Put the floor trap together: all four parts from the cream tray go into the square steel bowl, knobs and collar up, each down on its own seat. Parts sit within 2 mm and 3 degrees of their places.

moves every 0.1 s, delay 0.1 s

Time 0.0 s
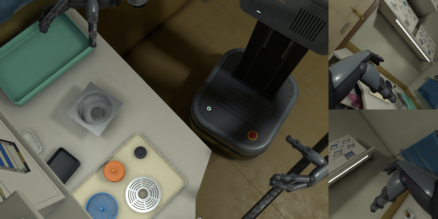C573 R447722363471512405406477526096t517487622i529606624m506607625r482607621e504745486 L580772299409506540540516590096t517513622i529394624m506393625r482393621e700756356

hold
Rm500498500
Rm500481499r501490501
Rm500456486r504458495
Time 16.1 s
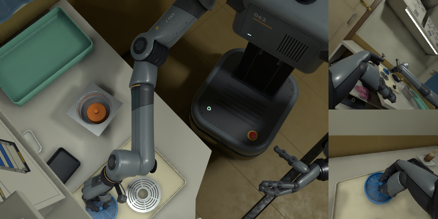C573 R453832275511590458401510495000t517535624i525559625m506544574r487540566e490792385 L580805299409506540540516590096t517513622i529394624m506393625r482393621e700789356

R498471526501506500500t503517494m500500497r500500497
R497473538502508500500i499484493m500500497r500500497
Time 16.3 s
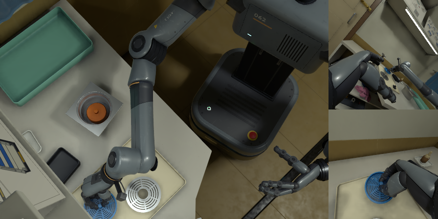C573 R453827277509590457400510498000t515537623i525558624m506544572r487540564e488792388 L580805299408506540540516590096t517513622i529394624m506393625r482393621e700789356

R496476545502509500500t506515495m500500497
R496481549503510500500m500500497r500500497
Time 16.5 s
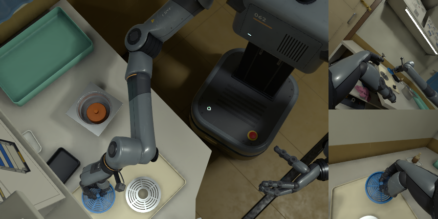C573 R452820285507590458401509504000t514537622i525558624m506544570r487540562e485792393 L580805299409506540540516590096t517513622i529394624m506393625r482393621e700789356

R496484551503511500500e489503532
R496487552503512500500i499484493m500500497r500501497
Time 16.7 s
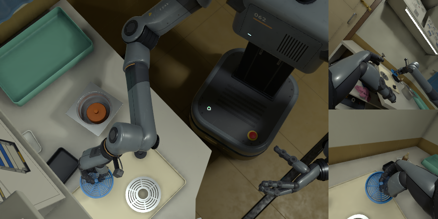C573 R451816296503591459401509512000t514537623i525558624m506544568r487540561e483794400 L580805299409506540540516590096t517513622i529394624m506393625r482393621e700789356

R496490552503512500500
R496492553503512500500m500500497r500501498
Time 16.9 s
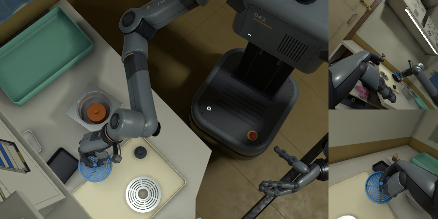C573 R450813307499592460403508521000t515537623i525558624m506544567r487540559e481794408 L580805299409506540540516590096t517513622i529394624m506393625r482393621e700789356

R495494553503511500500
R495496553503511500500e498501535
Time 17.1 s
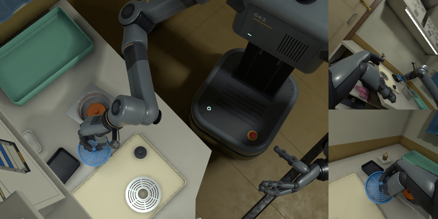C573 R449811319496592462405508530000t515537623i525558624m506544565r487541558e480796415 L580805299409506540540516590096t517513622i529394624m506393625r482393621e700789356

R496498553503510500500t507516494m500501499r500501499e499500536
R496501549503508500500e502501535
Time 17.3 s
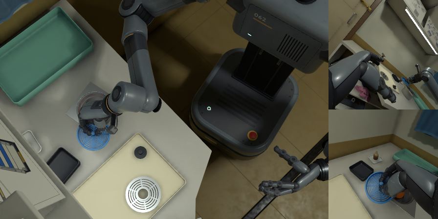C573 R448810331492593464408507538000t515537623i525558624m506544564r487541557e480796423 L580805299409506540540516590096t517513622i529394624m506393625r482393621e700789356

R496504542503507500500e505502531
R497507529502505500500e505502522
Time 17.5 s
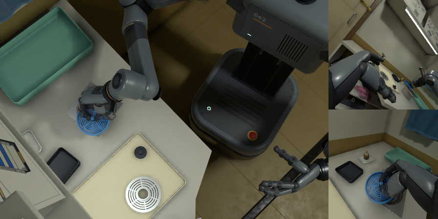C573 R447810342490593466410506543000t515537623i525558624m506545564r487542557e480797431 L580805299409506540540516590096t517513622i529394624m506393625r482393621e700789356

R499508516501503500500e504502514
R499505507e502501506
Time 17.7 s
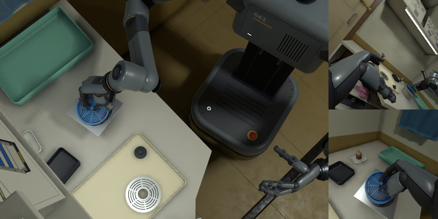C573 R447811349489594467412505547000t515537623i525558624m506545564r486542556e482797437 L580805299409506540540516590096t517513622i529394624m506393625r482393621e700789356

Re500500502
hold
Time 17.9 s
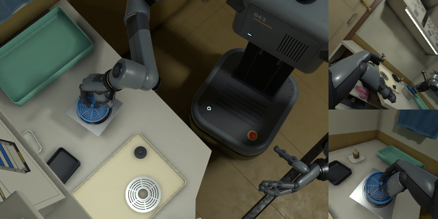C573 R447812350488594468412505548000t515537623i525558624m506545564r486542556e482797439 L580805299409506540540516590096t517513622i529394624m506393625r482393621e700789356

hold
R501503500500500498500
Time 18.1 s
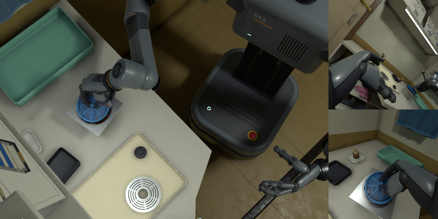C573 R447813350488594468412505548000t515537623i525558624m506545564r486542556e482797439 L580805299409506540540516590096t517513622i529394624m506393625r482393621e700789356

R501505501499501496500
R500506501498501495500
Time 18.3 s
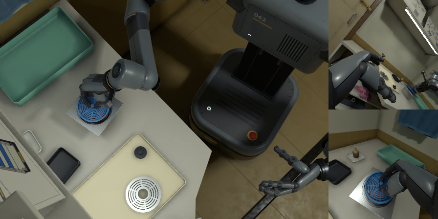C573 R447813350490594468412507548000t515537623i525558624m506545564r486542556e482798438 L580805299408506540540516590096t517513622i529394624m506393625r482393621e700789356

R500506501498500496500
R500505500499500498500
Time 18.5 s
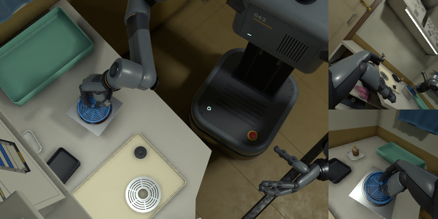C573 R447815351493594466413511548000t515537623i525558624m506545564r486542556e483799439 L580805299408506540540516590096t517513622i529394624m506393625r482393621e700789356

R500504499t507516495i498483493
R499505498
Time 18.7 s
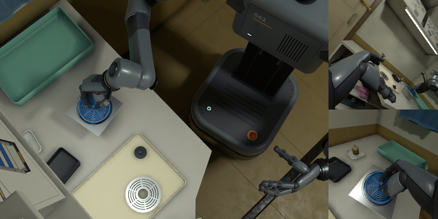C573 R447816351494594466413512548000t515537623i525558624m506545564r486542556e483799439 L580805299409506540540516590096t517513622i529394624m506393625r482393621e700789356

R499506498
R500505498
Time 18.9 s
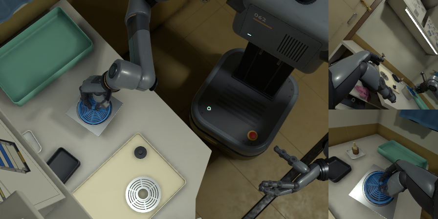C573 R447817350494594466413512548000t517536623i525558624m506545564r486542556e484799439 L580805299409506540540516590096t517513622i529394624m506393625r482393621e700789356

R500505499499500500500
R500507500496500500500
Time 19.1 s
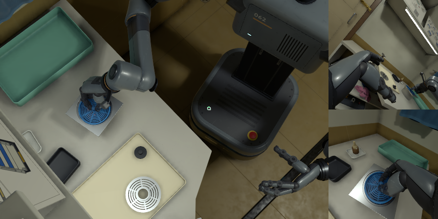C573 R447818350494594466413512548000t517536623i525558624m506545564r486542556e484800439 L580805299409506540540516590096t517513622i529394624m506393625r482393621e700789356

R501509502493500501500
R501508502492500502500
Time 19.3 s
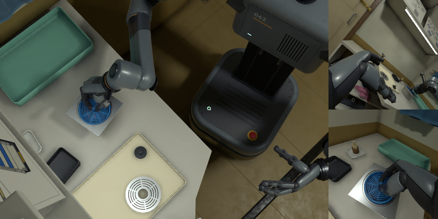C573 R447820350494592462413514548000t517536623i525558624m506545564r486542556e485800440 L580805299409506540540516590096t517513622i529394624m506393625r482393621e700789356

R500506502494500501500t504513496i499487495
Rt501505499i499496499
